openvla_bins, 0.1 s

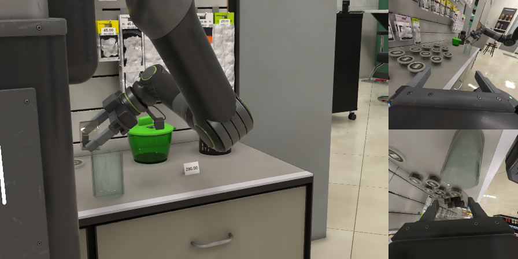R -247 17 1245, -78 61 13, 25 51 -82, 72. L -723 105 881, 61 -3 79, 79 2 -61, 110. Camera 450, -1 -97 -23

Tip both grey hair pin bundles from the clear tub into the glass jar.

129 128 128 125 125 139 155 128 128 128 128 128 128 255
